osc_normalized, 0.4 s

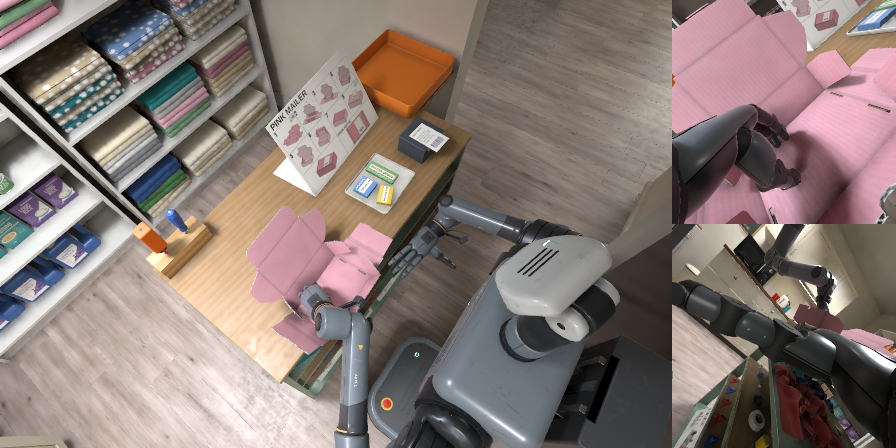R 329 -246 763, 23 52 -82, 6 84 54, 96, tips 124 1 32, 33 143 96, 6 153 101, -22 144 96. L 459 47 880, 0 -12 -99, -97 23 -3, 46, tips 17 -16 124, 26 -78 125, 6 -78 125, -15 -79 121. Base. Camera 181 250 1970, 32 -35 -88, -80 -59 -6

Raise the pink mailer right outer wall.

[0.177, 0.065, 0.032, -0.017, -0.073, -0.023, -1.00, 0.000, 0.000, 0.000, 0.000, 0.000, 0.000, 0.000, 0.000, 0.000, 0.000, 0.000, 0.000, 0.000, 0.000, 0.000, 0.000, 0.000, 0.000, 0.04, 0.000, 0.000, 0.000, 0.000, 0.000, 0.000, 0.000, 0.000, 0.000, 0.000, 0.000, 0.000, 0.000, 0.000, 0.000]
